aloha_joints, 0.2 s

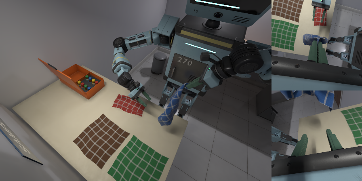R joints 61 59 -74 107 124 -46 -71, 388 -142 185, -1 86 -51, 100 1 -1, 51. L joints 133 35 -106 106 -47 61 -27, 388 42 450, 0 -50 -87, -100 0 -1, 2. Torso joints 520. Base. Camera 855 31 831, -58 -33 -74, -54 84 6
[2.320, 0.606, -1.844, 1.849, -0.827, 1.062, -0.477, 0.02, 1.058, 1.031, -1.287, 1.868, 2.164, -0.805, -1.240, 0.46, 0.520, 0.000, 0.000, 0.000]

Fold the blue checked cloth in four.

[2.320, 0.607, -1.844, 1.850, -0.828, 1.062, -0.476, 0.00, 1.058, 1.031, -1.287, 1.869, 2.164, -0.805, -1.239, 0.46, 0.520, 0.000, 0.000, 0.000]
